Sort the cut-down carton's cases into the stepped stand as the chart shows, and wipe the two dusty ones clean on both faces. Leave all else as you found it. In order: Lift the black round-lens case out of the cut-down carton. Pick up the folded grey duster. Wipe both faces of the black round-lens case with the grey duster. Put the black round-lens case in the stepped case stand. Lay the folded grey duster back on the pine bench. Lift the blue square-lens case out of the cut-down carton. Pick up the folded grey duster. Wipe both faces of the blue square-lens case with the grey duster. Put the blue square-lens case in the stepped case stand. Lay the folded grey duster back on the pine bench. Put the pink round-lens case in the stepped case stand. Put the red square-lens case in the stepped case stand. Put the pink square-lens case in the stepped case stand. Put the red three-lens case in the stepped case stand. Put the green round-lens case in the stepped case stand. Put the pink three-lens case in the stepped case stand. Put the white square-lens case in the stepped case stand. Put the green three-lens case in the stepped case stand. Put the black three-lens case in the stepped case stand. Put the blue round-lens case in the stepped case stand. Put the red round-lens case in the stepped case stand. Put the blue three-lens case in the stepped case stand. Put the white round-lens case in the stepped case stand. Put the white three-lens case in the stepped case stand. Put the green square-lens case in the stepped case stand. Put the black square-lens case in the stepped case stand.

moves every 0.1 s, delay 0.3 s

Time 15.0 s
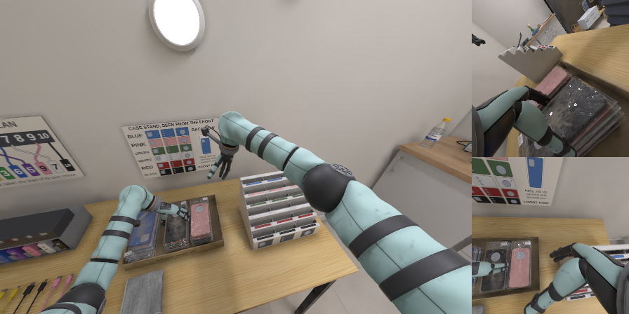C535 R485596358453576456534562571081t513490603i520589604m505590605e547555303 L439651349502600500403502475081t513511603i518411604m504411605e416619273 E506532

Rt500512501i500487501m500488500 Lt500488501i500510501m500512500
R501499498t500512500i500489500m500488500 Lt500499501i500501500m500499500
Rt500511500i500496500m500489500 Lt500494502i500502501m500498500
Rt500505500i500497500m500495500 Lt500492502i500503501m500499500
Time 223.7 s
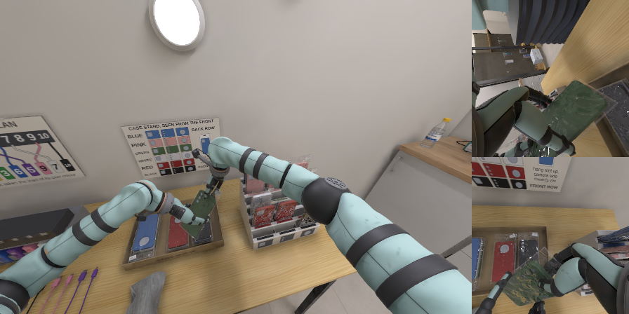C535 R478611348452576456535563570007t513526604i520545606m506545605e548564302 L468621338531569565419483557076t513506604i518417606m503417605e389598272 E506532

Lt500501500i500498500m500498500
Lt500502500i500498500m500497500
Lt500504499i500497499m500495500
hold
Li500497499
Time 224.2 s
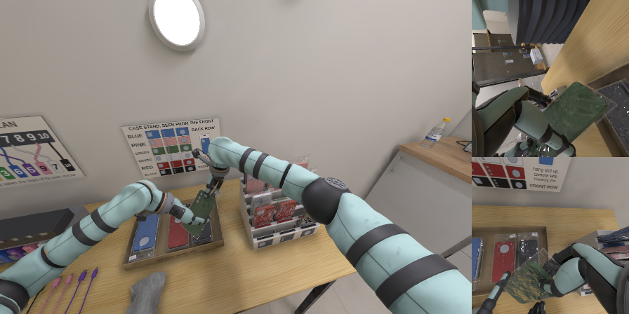C535 R478611348452576456535563570007t513525604i520544605m505544605e548564302 L468621338531569565419483556081t513508604i518414605m503414605e389598272 E506532

hold
Li500498499
hold
L501497498
L499494494
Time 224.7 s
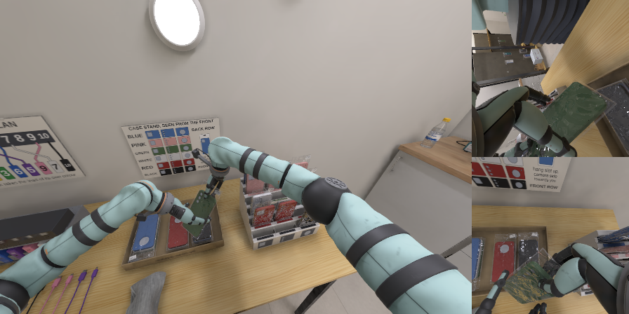C535 R478611348452576456535563570007t513525604i520544605m505544605e548564302 L468621338531569565419483556081t513511603i518412605m503410605e389598272 E506532

R501497498 L497489490i500497499
R504492499501499499500 L493481482
R507485500503498499500 L490474475
R513474500505496498500 L487471472498498500500
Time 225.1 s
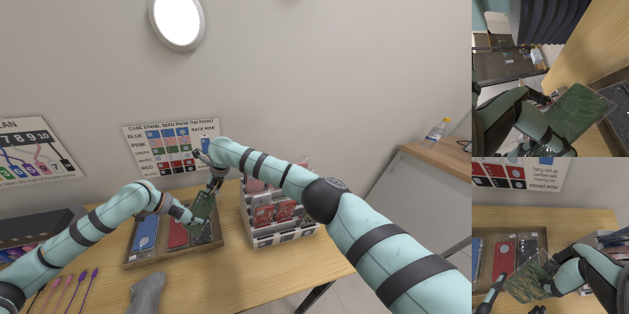C535 R478611348452576456535563570007t513525604i520544605m505544605e548564302 L467618336531569565419483556081t513511603i518414605m503410605e388597270 E506532

R519463501506494497500 L487474474495495500500
R522455503507492496500 L494493490491492499500
R524452504507492495500 L500512507488489499500
R526452505508492495500 L503521516487487499500
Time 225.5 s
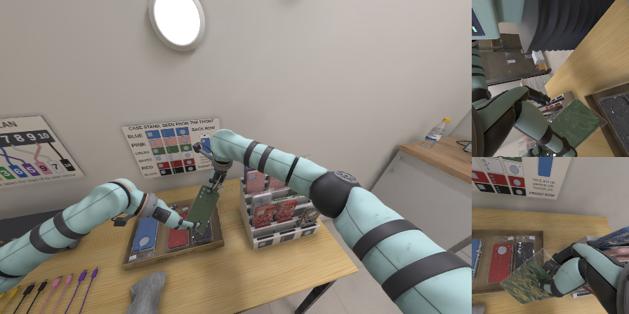C535 R483600349458580458533556576007t513525604i520544605m505544605e554558304 L461607325528571564417484553081t513511603i518412605m503410605e379586264 E506532

R528453505509490494500 L503523518487487500500
R531455504510489494500 L503523517488487500500
R533457504511489494500t500513496m500496498 L503523517488486500500e513514512
R535461504512489493500 L503523517488486500500
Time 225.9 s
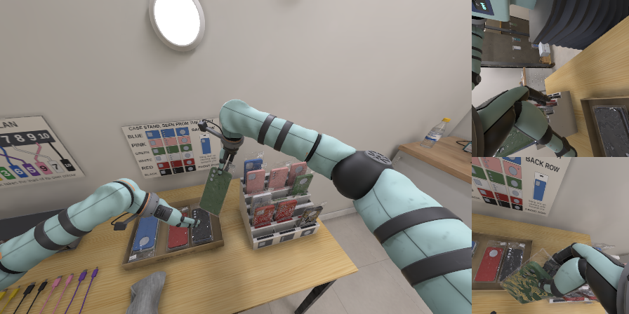C535 R494580352470588465526543586007t513525604i520544605m505544605e562546304 L461616330518582554408495539081t513511603i518412605m503410605e382589268 E506532

R536467505512488492500 L503523517488487500500
R536473505512488493500 L502523517488487499500
R536479505512488493500 L502524518488486499500
R536484505512488493500 L503524518487486500500
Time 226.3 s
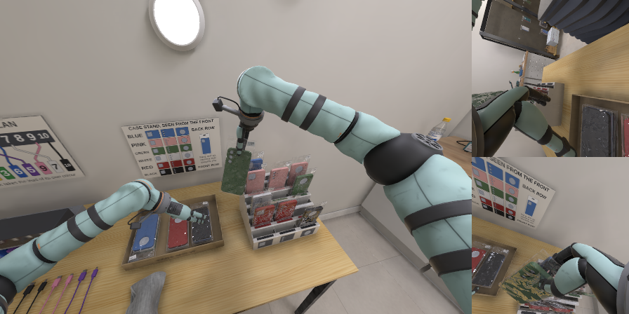C535 R510563355485596478513524596007t512525604i520544605m505545605e573538302 L462628338509591539402501520081t513511603i518412605m503410605e388594274 E506532

R536488505512488493500 L503523518487487500500
R536492505512488492500 L502523518488487500500
R536494505512488492500 L502523518489486500500
R533496504511489494500 L502522516489487500500
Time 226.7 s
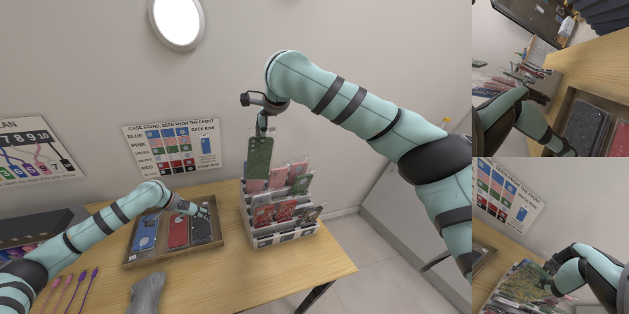C535 R526557358497600495496505600007t511525604i520544605m505545605e586539299 L462639346504598521400504499081t513511603i518412605m503410605e394597280 E506532

R530497503509491495500e521517492 L501519515490489500500
R522497502507493496500 L501513511493492500500
R513498501504496497500 L501507506497495500500
R506498500502498498500 L500503501499498500500
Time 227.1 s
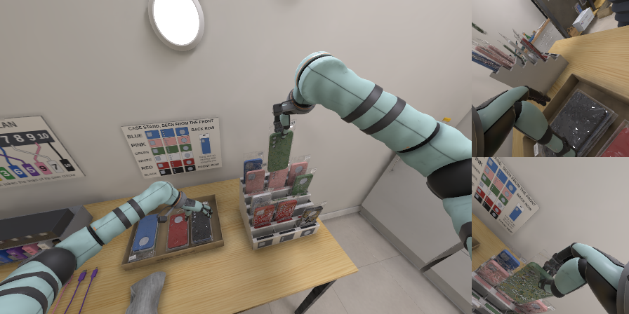C535 R540555361507599512479489597007t511526604i520544605m505545605e598545295 L462650353502600504402503480081t513511603i518412605m503410605e402600286 E506532

Rt502512497m500494498 L499500499
R499498498
hold
hold
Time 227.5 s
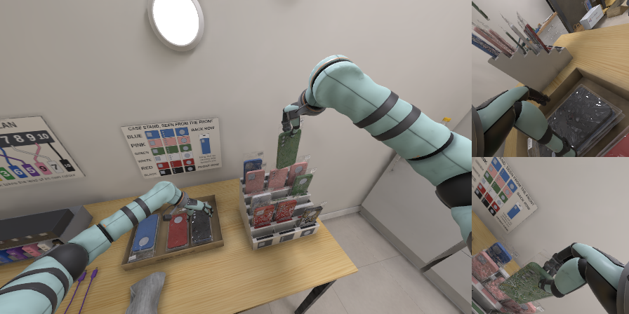C535 R544555362510598517475486596007t511526604i520544605m505545605e600547293 L462653355502600500403502475081t513511603i518412605m503410605e404600287 E506532

hold
hold
R499499498 L499498499
hold
hold
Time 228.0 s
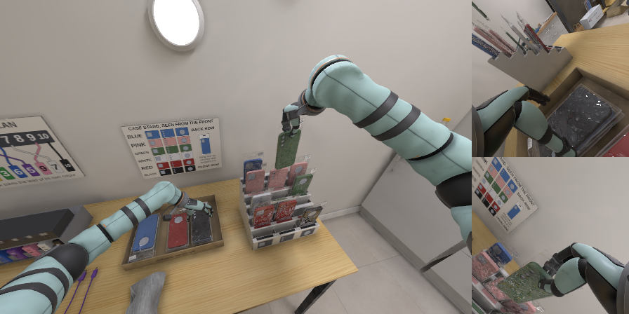C535 R544555362509598517475486596007t512525604i520544605m505545606e600547294 L462653355502600501403502475081t513511603i518412605m503410605e404600287 E506532

hold
R500503500500502500500 L501499499
R500510500499504499500t503513496 L501500499
R500522500499505498500 L501501499
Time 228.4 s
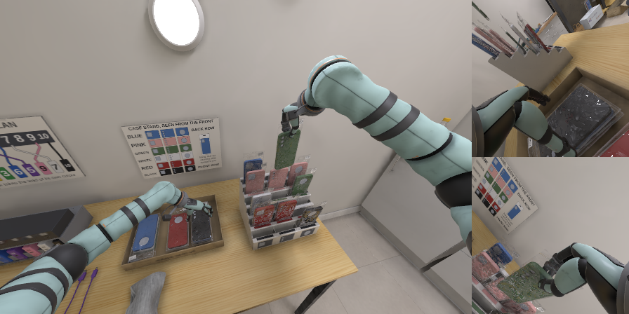C535 R544555362510598517475486596007t512525604i520544605m505545606e600547294 L462652355502600501403502475081t513511603i518412605m503410605e404600287 E506532

R500533500499505497500 L500501499
R501542498 L500502499
R501547496 L501503499
R502547496 L502503499
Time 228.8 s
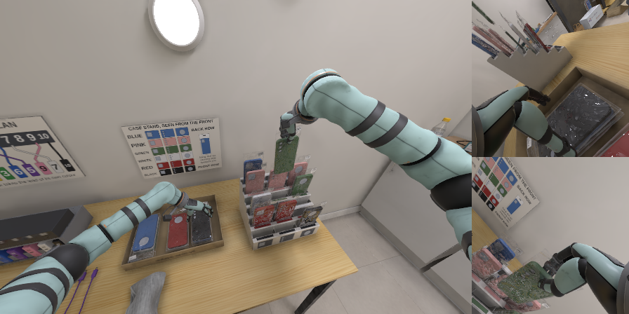C535 R543565363513598514481488597007t513526604i520544605m505545606e600551294 L462653355502600501403502475081t513511603i518412605m503410605e405601287 E506532

R502544497 L501504499
R500536500500501500500 L500504499
R499525502 L500503499
R499513504500504500500 L500503499
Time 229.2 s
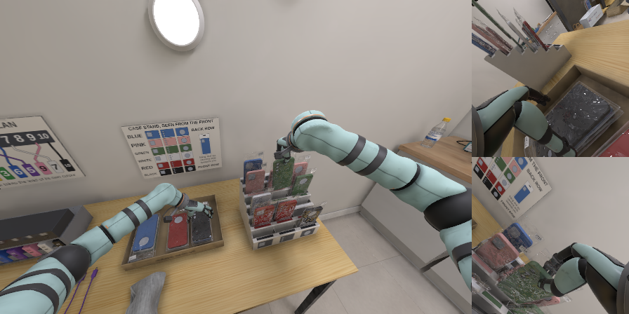C535 R544586362514598514481488598007t513526604i520544605m505545606e602563292 L462656355502600501403502476081t513511603i518412605m503410605e406602287 E506532

R499505505500506500500 L500502499
R498502503 L500501499
R499503501501499500500 L500501498
R497502499501497500500 L501501498
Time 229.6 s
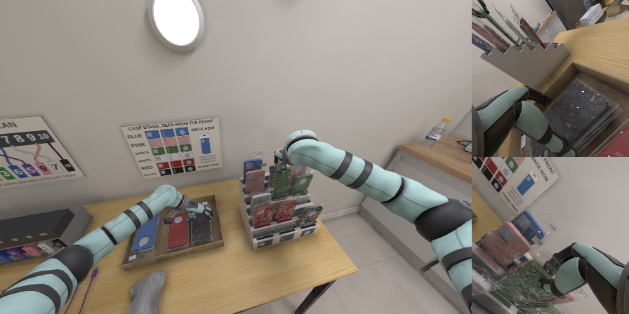C535 R543594364515598513487489599007t513526604i520544605m505545606e600568293 L462658355502600501403502476081t513511603i518412605m503410605e406603287 E506532

R494501498500497500500t501512497m499494496 L501500499
R494500498500498500500
R497500498500498501500 L500500499
R504505498500498503500
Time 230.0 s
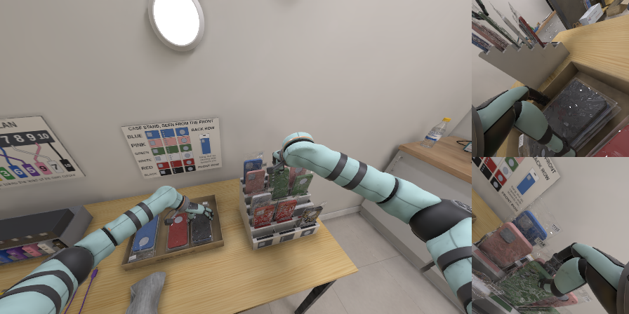C535 R542596365514598514484489598006t513526604i520544605m505545605e599569293 L462659355502600501403502475081t513511603i518412605m503410605e407603287 E506532

R512512499499499506500 L501499499
R516517500498499508500 L501499499
R516519500498500508500 L501500499
R510516500499500505500
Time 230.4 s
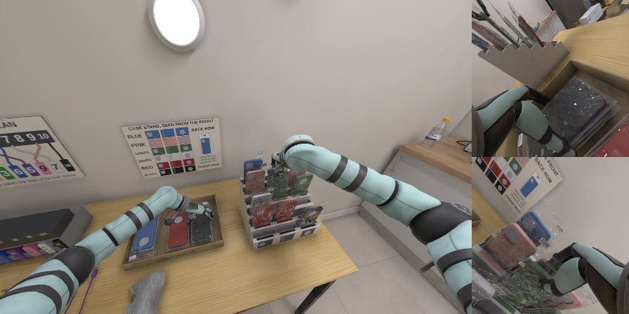C535 R543599364510599513483489598007t512526604i520544605m504545605e602571291 L463659355502600501403502475081t513511603i518412605m503410605e407603287 E506532

R505512500500500503500
R502506499
hold
L500498499
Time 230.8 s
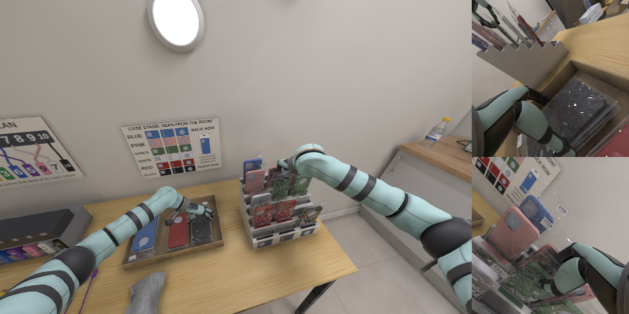C535 R547606365501599511483489598007t512525604i520544605m504545605e605576287 L462660355502600501403502476081t513511603i518412605m503410605e407603287 E506532

R500499499
Rt502510498i499496499m500495498 Lt500497501i500503501m500503500
Rt500503499i500499499m500498499 Lt500492502i500509501m500509500
Rt500499500i500501500m500501500 Lt500489501i500512500m500512500
Rt500499500i500501500m500501500 Lt500501500i500501500m500499500
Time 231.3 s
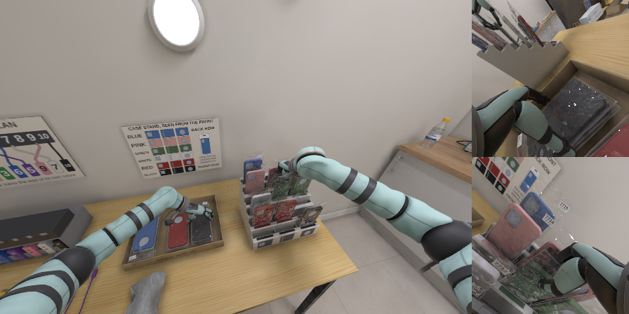C535 R547607365501599511483489598007t512525605i520544605m504545605e605577287 L462660355502600501403502475081t513511603i518413605m503411605e407603287 E506532

Rt500499500i500502500m500502500 Lt500496501m500497500
Rt500498500i500503500m500503500 Lt500494502i500500501m500498501
Rt501495500i500508500m500508500
Rt501490499i500514500m500517499 Lt500493502i500505501m501504500
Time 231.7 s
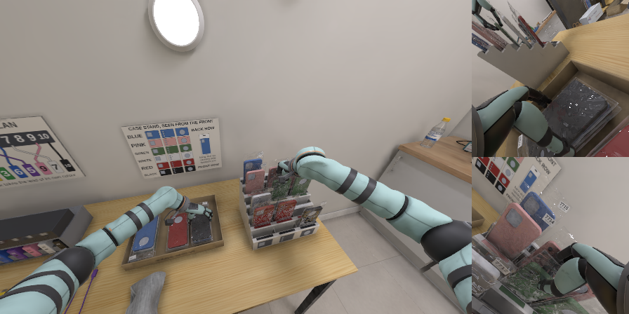C535 R547607365501599511483489598010t512523605i520546605m505546605e605577287 L462659355502600501403502475081t513510604i518416605m503415605e407603287 E506532

Rt501486499i500517500m500526499
Rt500489500i500515500m501528500 Lm500503500
Rt500495500m501529500 Lt501493502
Rm501529499 Lt501492502i500504501m500502500
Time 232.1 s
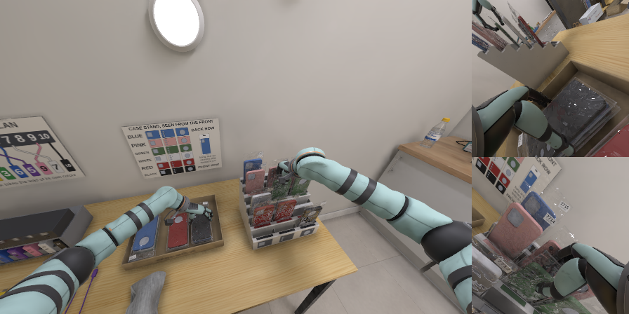C534 R547608365501599512483489598028t512514604i521559605m504551603e605577287 L462659356502600501403502475078t512507604i518417606m504416605e407603288 E506532

Rt500501500m501529498
Rm501529497 Lt501490502i500506501m500503500
Rm501529497 Lt501489502i500508501m500504500
Rm501528496
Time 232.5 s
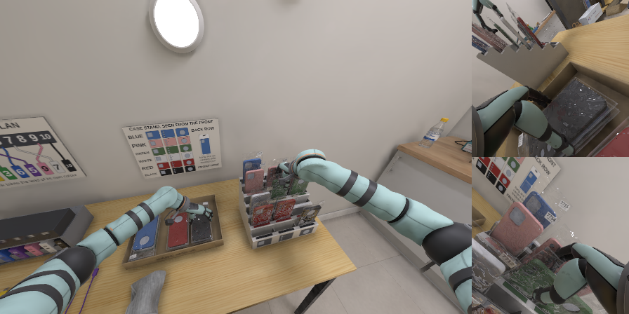C534 R547608365500599513484488598043t512509604i521568605m505562604e605578288 L462659356502600501403502476077t512507604i518417606m503416605e407603290 E506532

Rm501528496
R497496511
R496495511
R496494511
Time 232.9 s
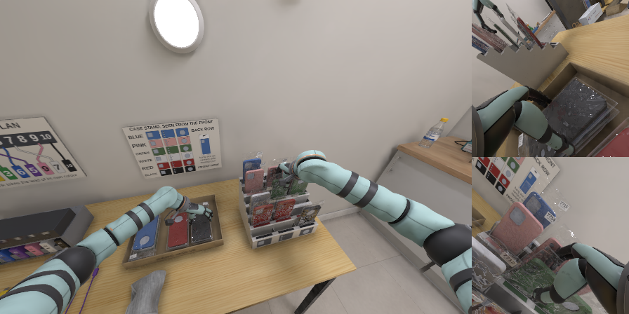C534 R547608365500599513484487598045t512510604i521568605m505566605e605578288 L462659356502600501403502476076t513506605i518417606m504417605e407604290 E506532

R496493511
R497490511
R497485511
R497479511
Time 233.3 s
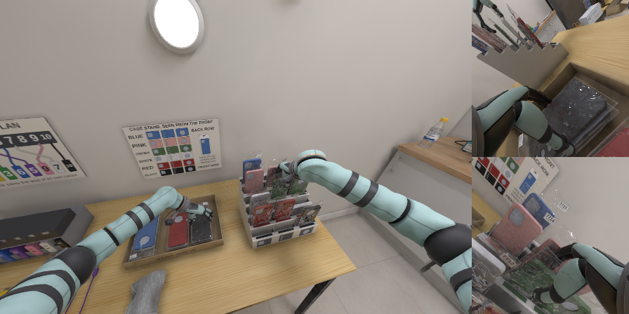C534 R547607364500599513484487598046t512510604i521568605m505568605e605578288 L462659357502600501403502476076t513506605i518418606m504417605e407604290 E506532

R497472510m502525496
R497467507m502525497 L499500502
R496463507497500499500 L499497502
R489463506495502501500m501518497 L499492502
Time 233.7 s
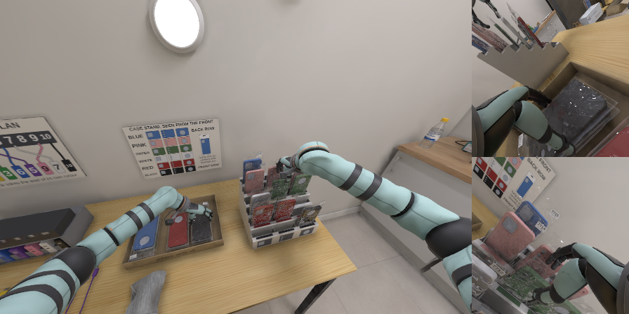C534 R547599365500599513484487598047t512510604i521568605m505571605e606573289 L462659356502600501403502475076t513506605i518418606m504417605e407603289 E506532

R481465502493504502500m501509500 L499486501
R476467497491506503500m499491503 L500477497502502500500
R473470493490508505500m499482503 L501470492506505500500
R472473493490509505500m499483502 L502473489509509500500
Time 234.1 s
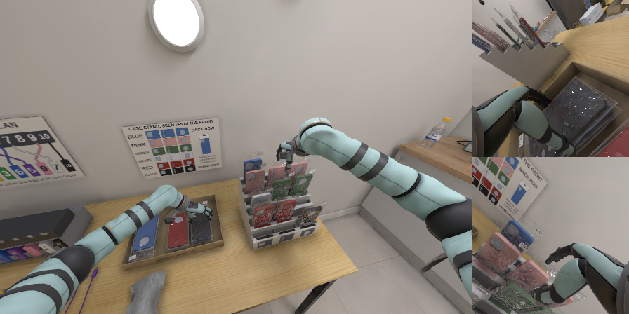C535 R544584365499600507488493599057t512510604i521568605m507590602e602562292 L463656355502600500403502475076t513506605i518418606m504417605e406602287 E506532

R472475494490509505500m499489501 L503479488511512501500t500489502m499505500
R472482496490509505500 L503483489512513501500
R472490498490509505500 L503484489512513500500
R472497497490509506500m500499500 L503484489513514500500
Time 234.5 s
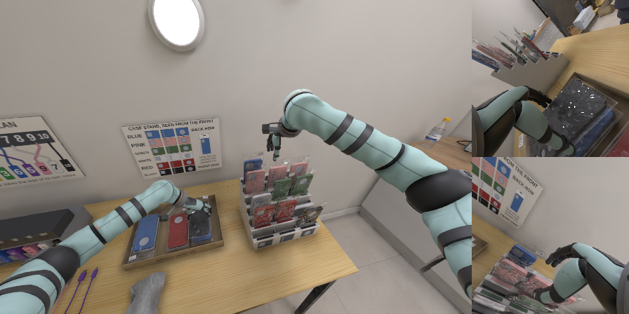C535 R531573363492599492501508600047t512510604i521568605m505571605e590551299 L463646352502599513401503488076t513506605i518418606m503417605e400599285 E506532

R472502496491509506500 L503484489513514501500
R473508495491508505500 L503483488512513501500
R473512495491509505500 L504483488512513500500
R472516495490509505500 L503484489513513500500
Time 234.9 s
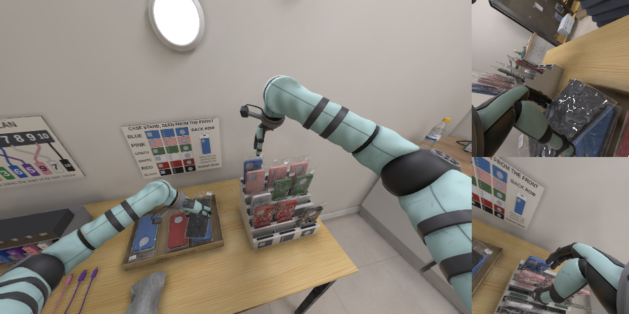C535 R518571361481596478513525596046t512510604i521568605m505569605e578546302 L465639348505595532400502510076t513506605i518418606m503417605e396598280 E506532

R472519496490509506500 L503484489513513501500
R472523496491509506500 L503484489512513501500
R473526496491509505500 L503484489512513500500
R474527495491509505500 L503483489513514500500e496502493
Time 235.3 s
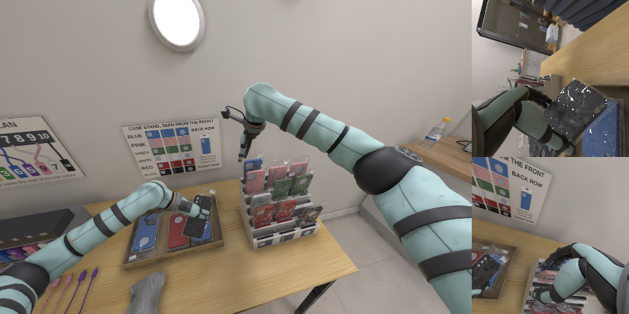C535 R506577360472590468522539589046t512510604i521568605m505569605e569546304 L466633345512588546404499527076t513506605i518418606m503417605e393598278 E506532

R475527495491508505500 L503484489513513501500t499489502i500508501m500504500
R478525496492507505500 L503485490511512501500
R482520496494506504500 L503487491510511500500
R489513497496504503500 L502490493508508500500
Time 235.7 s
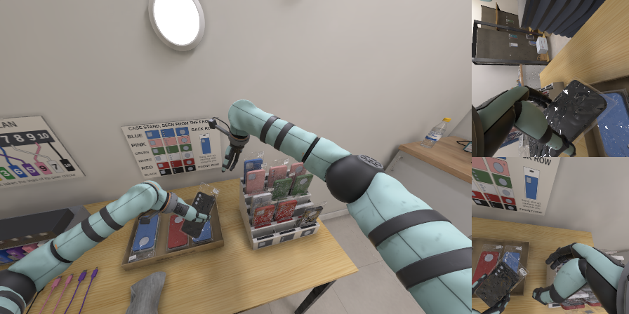C535 R492590358459581458531555577046t512510604i521568605m505569605e555553304 L467625340523576561412489547076t513506605i518418606m503417605e390597273 E506532

R494507497498503501500 L502493496504505500500
R498503498 L502496498502502500500
hold
R501498498
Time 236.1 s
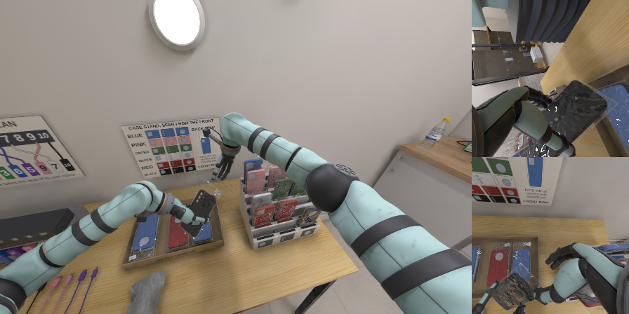C535 R486598357453576455533562571046t512510604i521568605m505569605e548556303 L468621338531569565419483556076t513506604i518418606m503418605e389597272 E506532

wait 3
R502498498
R502497498
R502498498500500501500
hold
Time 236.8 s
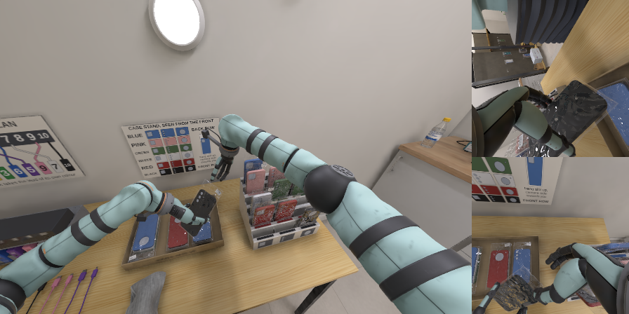C535 R485598357453576456534562571046t512510604i521568605m505569605e548556303 L468620338531569566419483556076t513506604i518418606m503418605e389597272 E506532

hold
hold
R500502496t500505500i499495500m500495500
R498507493499500500500
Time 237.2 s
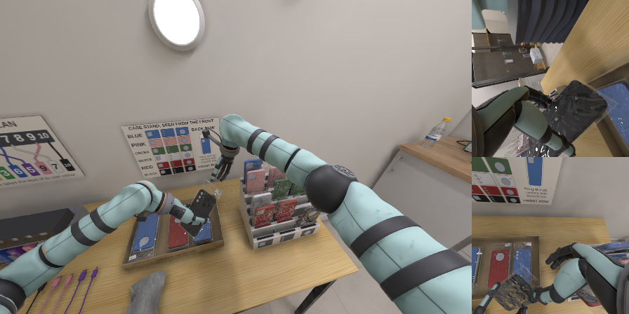C535 R485598357452576456533562571046t512510604i521568605m505569605e548556303 L468620338531569566419483556076t513506604i518418606m503418605e388597272 E506532

R494513489t500505500i500495500m500495500
R490517486t500504500i500495500m500495500
R488518484t500504500i500495500m500495500
R488517484t500504500i500495500m500495500
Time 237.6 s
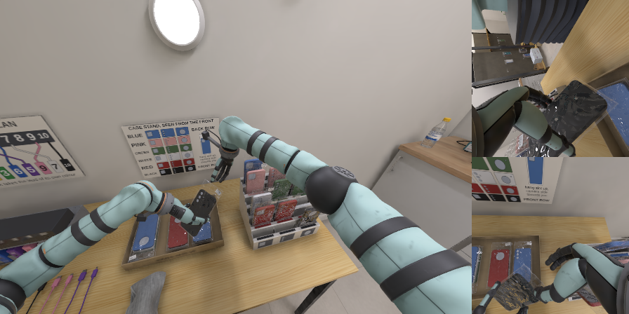C535 R484600356452575455533563570038t512514604i520564605m505565605e549559303 L468620338531569566419483556076t513506604i518418606m503418605e388597272 E506532

R490513488t500504500i500495500m500495500
R494508491t500504500i500496500m500495500
R498503495t500504500i500495500m500495500
Rt500504500i500495500m500495500
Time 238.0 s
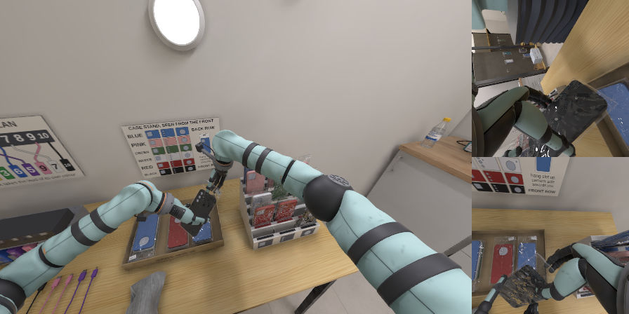C535 R479609350452575455534563570028t513518604i520558605m505559605e548564302 L468620338531569566419483556076t513506604i518418606m503418605e388597272 E506532

Rt500505500i500495500m500495500
Rt500505500i500495500m500495500
Rt500505500i500495500m500495500
Rt500505500i500495500m500495500
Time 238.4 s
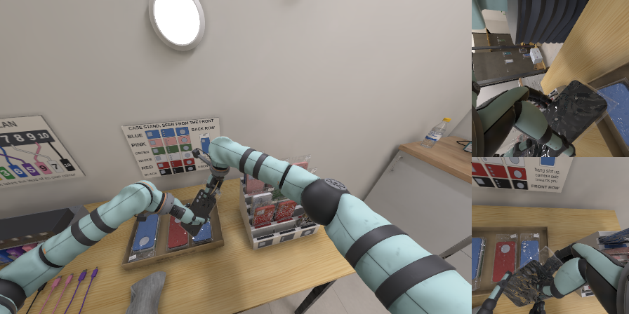C535 R477611348452575455533563570017t513523605i520552605m505553605e548564302 L468620338531569566419483556076t513506604i518418606m503418605e389597272 E506532

R501498498t500501500i500495500m500494500
Rt500504499i500498499m500498499
Rt501509497i499497498m500498498
Rt501515495i499496498m500497497
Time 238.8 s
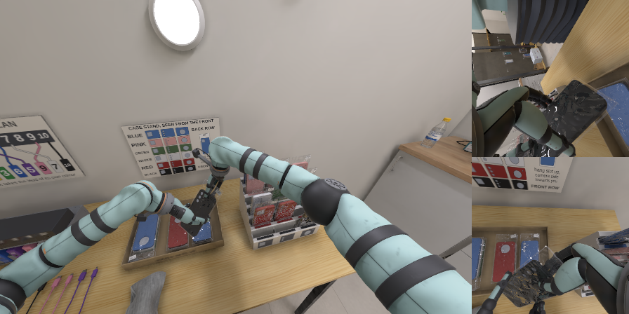C535 R478611348452575455533563570009t513526605i520547606m505547606e548564302 L468620338531569566419483556076t513506604i518418606m503418605e389597272 E506532

Ri498495498m500495497 Lt500492502i500505501m500503501
Ri498493498m500494497 Lt500497500i500502500m500501500
Lt500501500i500499500m500499500
Li500499500m500498500
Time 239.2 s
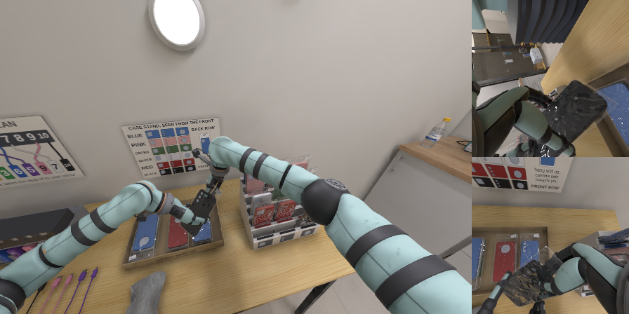C535 R477611348452575455533563570007t513528604i520547605m505547605e548564302 L468620338531569566419483556076t512507604i518418606m503418605e389597272 E506532

Lt500501500i500498500m500498500
Lt500502500i500498500m500497500
Lt500505498i500494499m500493499
Lt500506497i500493497m500492498
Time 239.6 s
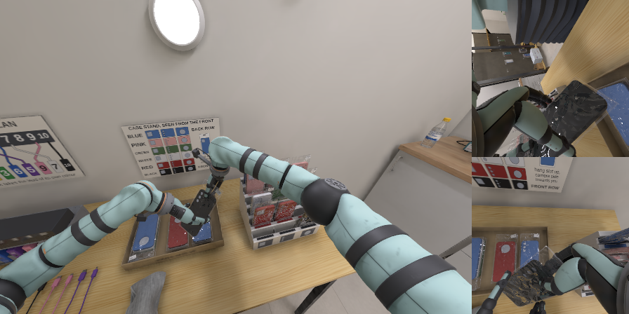C535 R477611348452575455533563570007t513528604i520547606m506547605e548564302 L468620338531569566419483556080t512508604i518416605m503416605e389597272 E506532

Lt500504498
Li500496498
hold
hold
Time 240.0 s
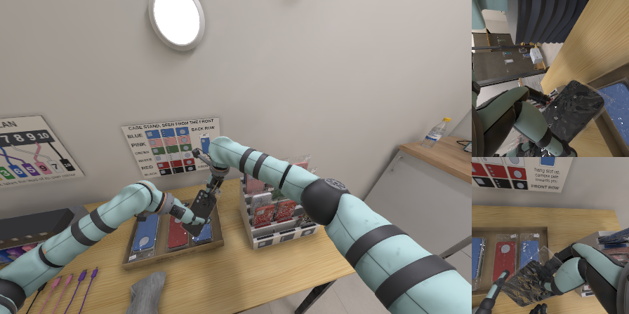C535 R477611348452575455533563570007t513528604i520547606m506547605e548564302 L468620338531569566419483556081t513513602i518411604m503408604e389597272 E506532

L500498498
L499495494
R502497498 L497490490
R505493498501499499500 L494482483
R509488497503497498500 L490476478499500500500
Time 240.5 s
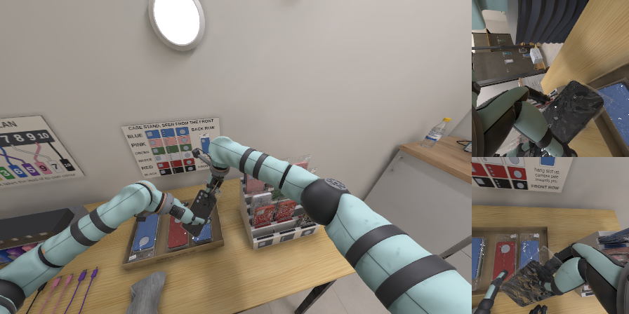C535 R477611348452575455533563570007t513528604i520547606m506547605e548564302 L468620337531569566419483556081t512514601i518411604m503407603e388596271 E506532

R515479496505495497500 L483481479496497500500
R522470495507493496500 L478490485493493499500
R528463495508492495500 L477504496490490499500
R531460494509490495500 L477515506487488499500
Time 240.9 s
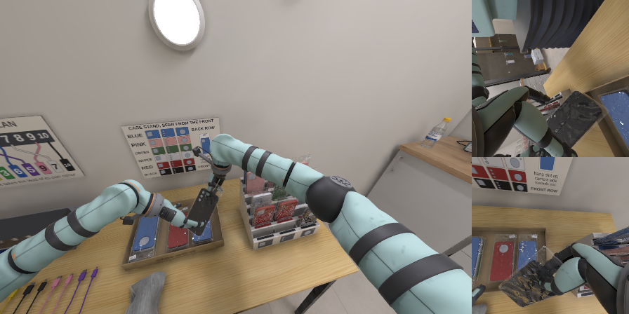C535 R481606348456579457532559574007t513528604i520547606m506547605e553562303 L462612329529570565418484554081t512514601i518411604m503407603e381589265 E506532

R534460494510489494500 L477520511487488499500
R535462494510489493500 L477521511487488499500
R536465493510489493500 L477520510487487499500e502505498
R537468492511488493500 L477520510488487499500e502505499
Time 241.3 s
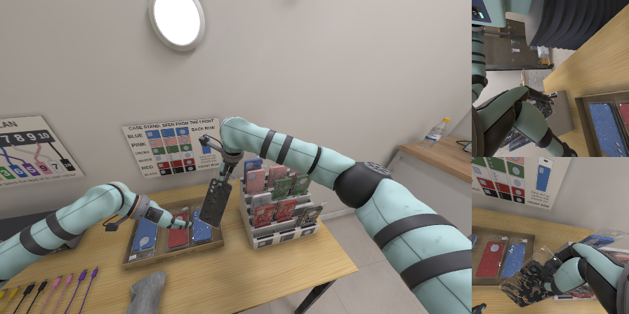C535 R495590346468588464525544586007t513528604i520547606m506547605e567553304 L451618330521580556409495542081t512514601i518411604m503407603e378586261 E506532

R538472492511488493500 L477520510488487499500
R537476493511489493500t502512496e531496491 L477521510488487499500
R537480493511489493500 L477520511488488500500i500497498
R538484493511488493500 L477520511487488500500
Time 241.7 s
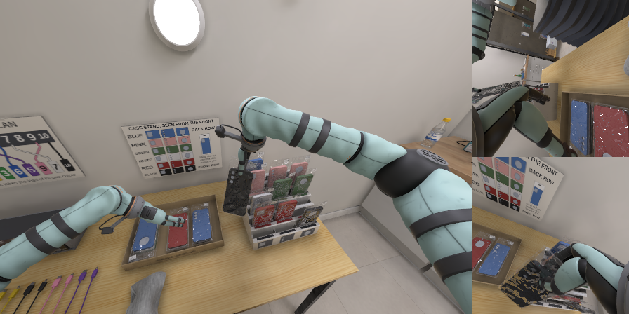C535 R511577344483596476513526596007t513528604i520547606m506547605e582546301 L440628335514590542403504524081t512514601i518411604m503407603e378588261 E506532

R538487493511488493500 L477521511487487499500
R538491493511489493500 L477521511488487499500
R538494492511489493500 L477520510488487499500
R537496492511489493500e530517481 L477520510488488500500
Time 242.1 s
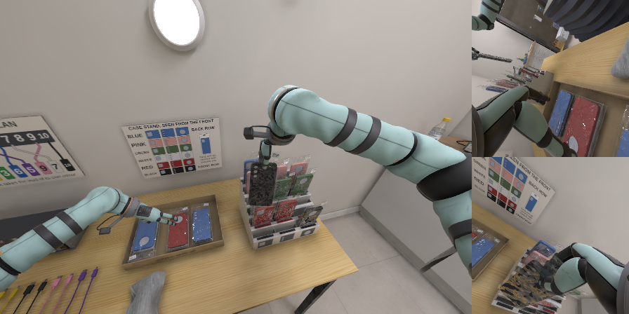C535 R527570342496600492498508600007t513528604i520547606m506547605e597546295 L429639340509596525400509504081t512514601i518411604m503407603e380589263 E506532

R534498493510490493500e528517480 L478519510489489500500
R530499495509491494500e525515480 L481516509491490500500
R521499496506493496500 L486511506494492500500
R513499496503496497500 L492506503496495500500
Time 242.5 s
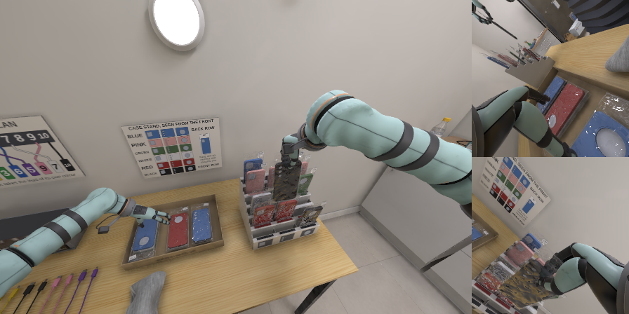C535 R543569340506599510482492598007t513528604i520547606m506547605e611552287 L419648344508599508402509484081t512514601i518411604m503407603e383592269 E506532

R506498497
L500499500
hold
hold
